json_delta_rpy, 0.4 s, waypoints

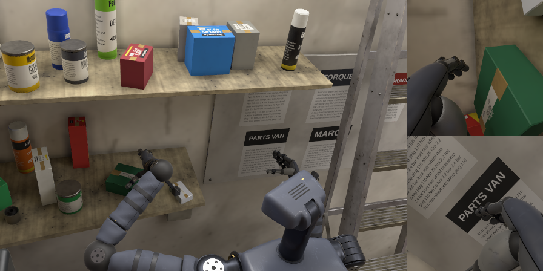R 556 -182 1349, 58 81 1, 81 -58 11, 96, tips 15 -12 123, 21 106 124, 4 106 125, -13 107 122, -28 104 102. L 521 391 1399, 37 64 -67, -87 50 0, 96, tips 15 31 111, 21 -122 113, 4 -123 114, -13 -124 110, -29 -117 92. Camera -565 523 2394, 76 -26 -59, -26 -96 10

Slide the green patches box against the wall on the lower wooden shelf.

{"right": {"position": {"x": -0.1, "y": -0.5, "z": 0.0}}, "left": {"position": {"x": 4.6, "y": 7.1, "z": -30.1}, "rotation": {"roll": 0.0, "pitch": -0.1, "yaw": -0.1}, "thumb": {"thumb_x": 0.0, "thumb_y": -3.0, "thumb_z": 2.0}, "index": {"index_x": 0.0, "index_y": 0.1, "index_z": 1.4}, "middle": {"middle_x": 0.0, "middle_y": 1.9, "middle_z": 1.6}, "ring": {"ring_x": 0.0, "ring_y": 1.6, "ring_z": 1.6}, "little": {"little_x": -0.5, "little_y": -1.3, "little_z": -1.7}}}
